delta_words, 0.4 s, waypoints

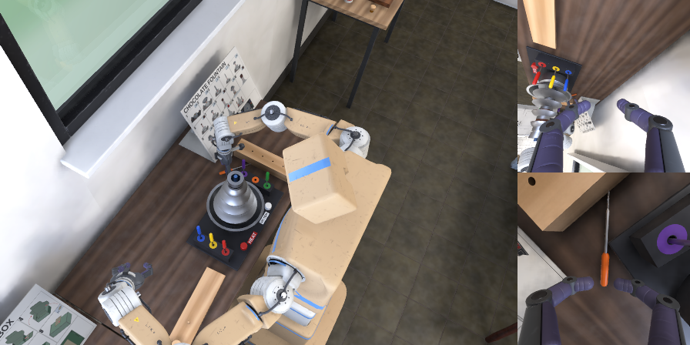R -63 1614 949, 0 100 0, 38 0 -93, 26, tips 0 -22 130, 0 21 131. L -313 1342 428, -1 77 64, -100 0 -1, 39, tips 0 28 146, 0 -28 147. Base. Camera 1647, 4 87 50, 100 -5 0

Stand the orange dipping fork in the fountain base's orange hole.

R left 10 down 30 near 3 cw 7 close 1t500500500i500500500 L right 0 close 1t500500500i500500500 B500500500
